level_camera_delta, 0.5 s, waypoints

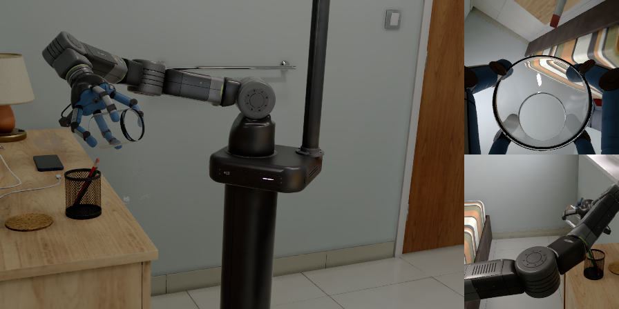R -237 276 1238, 58 59 -56, 81 -32 49, 92, tips 0 -54 147, 47 2 147, 3 54 147, -52 -2 147. Camera 488, 1 25 97, 100 -4 0

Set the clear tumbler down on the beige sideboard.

R497508463508489556485t499506500i490494498m488479496r521513495
